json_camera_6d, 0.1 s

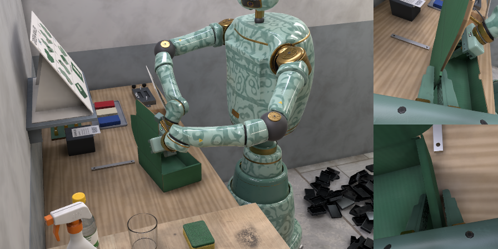R -126 119 1721, -42 88 19, -45 -39 80, 24. L -100 72 1475, -38 15 92, 89 -21 40, 8. Base. Camera 917, -2 -89 -46
{"right": {"position": [-0.126, 0.119, 1.721], "rotation": [-0.783, -0.250, -0.569, -0.455, -0.394, 0.799], "gripper": 0.024}, "left": {"position": [-0.100, 0.072, 1.475], "rotation": [-0.254, -0.966, 0.050, 0.891, -0.214, 0.400], "gripper": 0.008}, "base": [0.000, 0.000, 0.000]}

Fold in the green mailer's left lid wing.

{"right": {"position": [-0.121, 0.098, 1.715], "rotation": [-0.796, -0.227, -0.562, -0.450, -0.398, 0.799], "gripper": 0.027}, "left": {"position": [-0.099, 0.072, 1.475], "rotation": [-0.257, -0.965, 0.049, 0.889, -0.216, 0.403], "gripper": 0.008}, "base": [0.000, 0.000, 0.000]}
